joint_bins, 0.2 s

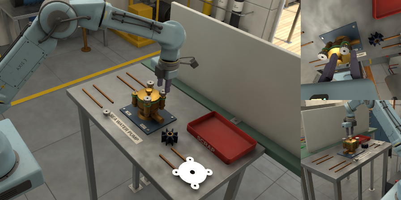R joints 12 38 -15 73 -14 84 135, 615 -211 139, 0 1 -100, -12 -99 -1, 34. Torso joints 477. Base. Camera 31 -811 717, 52 61 -60, 78 -63 4

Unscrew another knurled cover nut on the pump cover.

127 129 128 132 130 122 130 119 128 128 128 128
